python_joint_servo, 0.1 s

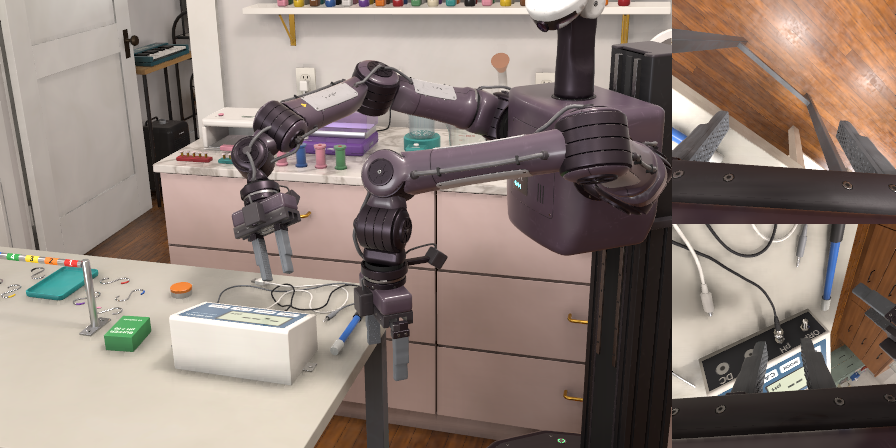R joints 109 9 -114 53 -43 51 113, 646 59 101, -1 63 -78, -73 53 44, 34. L joints 125 41 -129 92 -75 25 135, 527 276 29, 0 0 -100, 0 100 0, 110. Torso joints 569. Camera 919 1409 688, -26 -90 -35, -96 29 -4
right.servo_j([1.905, 0.150, -1.997, 0.927, -0.754, 0.895, 1.965])
right.gripper.move(0.034)
left.servo_j([2.190, 0.723, -2.256, 1.604, -1.308, 0.440, 2.354])
left.gripper.move(0.110)
torso.move(0.569)

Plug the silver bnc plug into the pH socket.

right.servo_j([1.989, 0.185, -1.992, 1.018, -0.795, 0.830, 1.955])
